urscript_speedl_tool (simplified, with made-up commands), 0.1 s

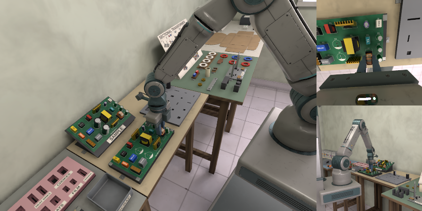R -38 536 502, 0 100 0, 51 0 86, 16. Base. Camera 1398, -6 63 78, 100 9 0

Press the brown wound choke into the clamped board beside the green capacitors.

speedl(in_tool([0.000, 0.000, 0.025, 0.00, 0.00, 0.00]), a=5)
rq_move(255)
set_base([0.000, 0.000, 0.00])
